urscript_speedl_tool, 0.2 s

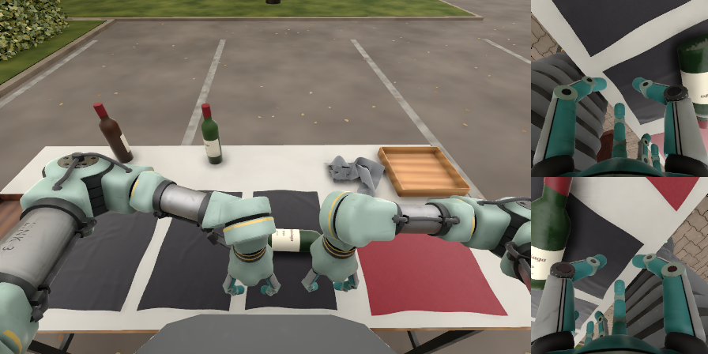R 135 563 236, 0 100 1, 0 1 -100, 43, tips 0 -30 147, 26 15 146, -25 15 147. L -29 565 228, 0 100 0, 0 0 100, 44, tips 0 30 147, 26 -15 147, -26 -15 147. Base. Head 0 45. Camera 1471, 0 71 71, 100 0 0

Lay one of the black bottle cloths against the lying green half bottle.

speedl(in_tool([0.010, 0.029, 0.049, 0.00, 0.00, 0.00]), a=5) # right
rq_move(176) # right
set_thumb([0.000, 0.000, 0.000]) # right
set_index([0.000, 0.000, 0.000]) # right
set_middle([0.000, 0.000, 0.000]) # right
speedl(in_tool([-0.033, -0.004, 0.044, 0.00, 0.00, 0.00]), a=5) # left
rq_move(176) # left
set_thumb([0.000, 0.000, 0.000]) # left
set_index([0.000, 0.000, 0.000]) # left
set_middle([0.000, 0.000, 0.000]) # left
set_base([0.000, 0.000, 0.00])
set_head([0.00, 0.00])
